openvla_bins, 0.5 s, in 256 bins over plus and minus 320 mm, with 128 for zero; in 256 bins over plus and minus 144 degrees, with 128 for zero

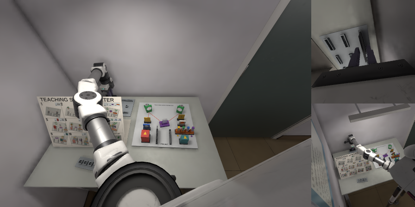R -340 -66 848, 0 67 74, 6 -74 67, 21. Base. Head -20 48. Camera 653, 0 -67 -74

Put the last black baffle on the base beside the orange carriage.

128 129 130 128 128 128 0 128 128 128 128 128
